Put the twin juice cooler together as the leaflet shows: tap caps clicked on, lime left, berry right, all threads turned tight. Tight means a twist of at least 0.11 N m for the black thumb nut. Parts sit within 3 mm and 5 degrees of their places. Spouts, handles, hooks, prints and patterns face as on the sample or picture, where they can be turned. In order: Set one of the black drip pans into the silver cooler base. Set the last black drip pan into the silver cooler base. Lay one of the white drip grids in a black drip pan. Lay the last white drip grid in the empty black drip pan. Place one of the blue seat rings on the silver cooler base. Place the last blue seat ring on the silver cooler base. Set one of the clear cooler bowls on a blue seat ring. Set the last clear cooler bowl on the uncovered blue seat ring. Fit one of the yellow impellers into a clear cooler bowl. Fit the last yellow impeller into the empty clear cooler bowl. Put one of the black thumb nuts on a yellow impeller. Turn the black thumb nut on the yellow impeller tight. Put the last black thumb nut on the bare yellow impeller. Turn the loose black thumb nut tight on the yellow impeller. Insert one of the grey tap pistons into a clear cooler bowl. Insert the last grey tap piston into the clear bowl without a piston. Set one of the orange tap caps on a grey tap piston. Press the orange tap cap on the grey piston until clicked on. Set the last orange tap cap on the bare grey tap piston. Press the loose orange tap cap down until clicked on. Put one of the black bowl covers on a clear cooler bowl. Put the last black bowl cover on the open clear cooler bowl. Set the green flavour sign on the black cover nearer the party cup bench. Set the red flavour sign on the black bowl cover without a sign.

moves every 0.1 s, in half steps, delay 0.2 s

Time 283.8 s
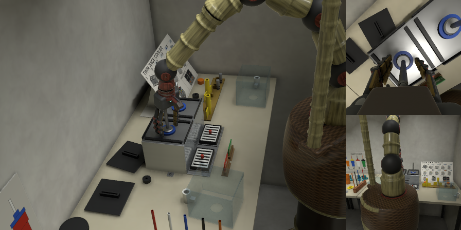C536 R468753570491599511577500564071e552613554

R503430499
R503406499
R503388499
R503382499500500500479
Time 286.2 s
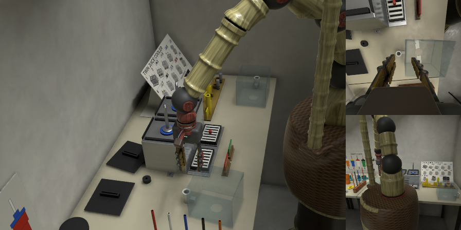C536 R491751508500600502594501465050e563606528

R504500495
hold
R503496499
hold
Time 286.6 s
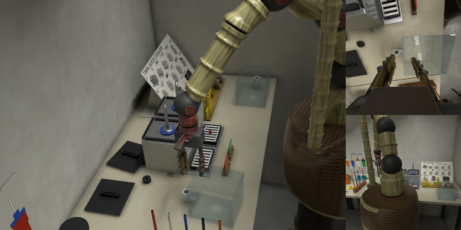C536 R492753506500600500592500461050e562607526

hold
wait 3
R504510501500500500468
R506528502
R504542499
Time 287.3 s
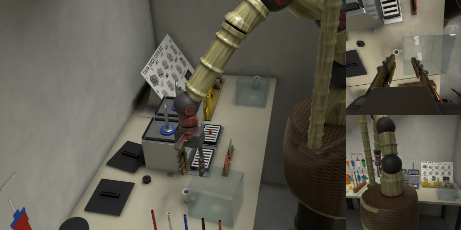C536 R492753505500600500592500461050e562607526

R503546499
R504540499
R504526501
R504510501
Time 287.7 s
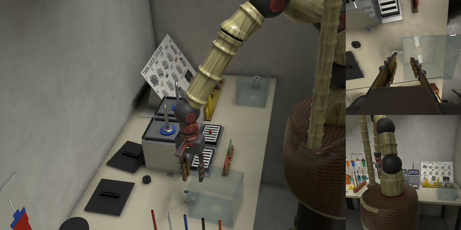C536 R492762506500600500592500462039e558612525

hold
R503496499
R503498499500500500482
hold
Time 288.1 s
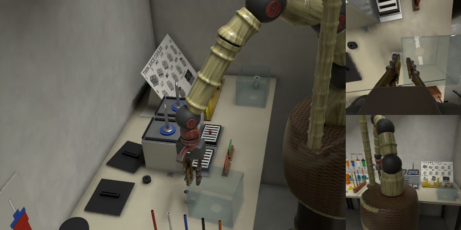C536 R492766506500600500592500462018e556614525

hold
hold
hold
hold
